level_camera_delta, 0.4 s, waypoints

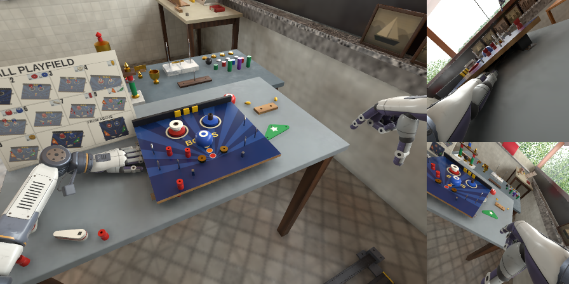R 361 326 340, 0 100 0, -32 0 95, 72, tips 15 -12 123, 15 106 123, 6 43 75, -10 40 66, -21 39 59. L -278 583 441, 33 93 18, -84 38 -38, 30, tips 55 -104 75, 26 -144 96, 3 -155 101, -18 -145 96, -40 -123 85. Base. Head -13 44. Camera 1334, 0 69 72, 100 0 0

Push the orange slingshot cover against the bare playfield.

R499500501500500500499t500500501i500500500m500500500r500500500l501500500 L441493478497502524485t500500500i500500500m500512512r501503504l500500500 B500500500
